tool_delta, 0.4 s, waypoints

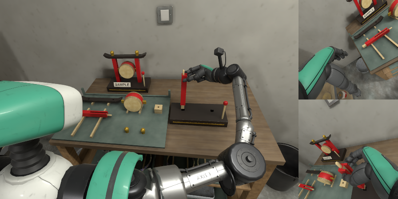R 129 432 708, -88 44 14, 19 6 98, 18, tips 14 28 125, 25 60 126, 6 62 125, -10 43 56, -22 42 51. L -556 404 550, 0 100 0, -15 0 -99, 96, tips 15 12 123, 21 -106 124, 4 -106 125, -12 -107 122, -28 -104 102. Base. Camera 1436, -5 61 79, 100 9 0

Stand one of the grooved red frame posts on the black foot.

R494501503500499502485t504526491i496485495m500488494r500500500l501499501 L500500500
